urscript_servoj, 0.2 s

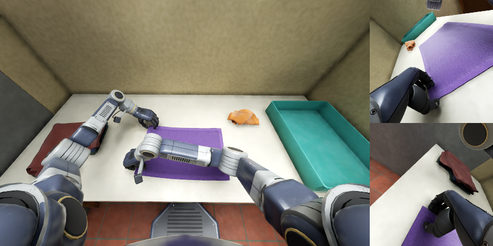R joints -14 45 -67 82 43 -65 -3, 308 222 20, 0 -4 -100, 8 100 -4, 35, tips 15 22 124, 21 71 125, 4 72 126, -12 72 122, -28 74 109. L joints 38 61 -67 48 96 -84 -90, 550 206 21, -1 -8 -100, 4 100 -8, 34, tips 15 -22 124, 21 -72 126, 4 -71 126, -12 -72 121, -28 -74 109. Torso joints 565. Base. Head 0 52. Camera 109 2 620, 62 0 -79, 0 -100 0
servoj([-0.2509, 0.7838, -1.1735, 1.4276, 0.7506, -1.1383, -0.0568]) # right
rq_move(163) # right
set_thumb([0.015, 0.022, 0.124]) # right
set_index([0.021, 0.071, 0.125]) # right
set_middle([0.004, 0.072, 0.126]) # right
set_ring([-0.012, 0.072, 0.122]) # right
set_little([-0.028, 0.074, 0.109]) # right
servoj([0.6564, 1.0571, -1.1761, 0.8410, 1.6702, -1.4744, -1.5720]) # left
rq_move(165) # left
set_thumb([0.015, -0.022, 0.124]) # left
set_index([0.021, -0.072, 0.126]) # left
set_middle([0.004, -0.071, 0.126]) # left
set_ring([-0.012, -0.072, 0.121]) # left
set_little([-0.028, -0.074, 0.109]) # left
set_torso([0.565])
set_base([0.000, 0.000, 0.0000])
set_head([0.0015, 0.9022])

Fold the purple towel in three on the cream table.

servoj([-0.2501, 0.7747, -1.1770, 1.4122, 0.7539, -1.1221, -0.0764]) # right
set_middle([0.004, 0.072, 0.125]) # right
servoj([0.6495, 1.0480, -1.1750, 0.8234, 1.6656, -1.4660, -1.5880]) # left
set_middle([0.004, -0.071, 0.125]) # left
set_ring([-0.012, -0.073, 0.121]) # left
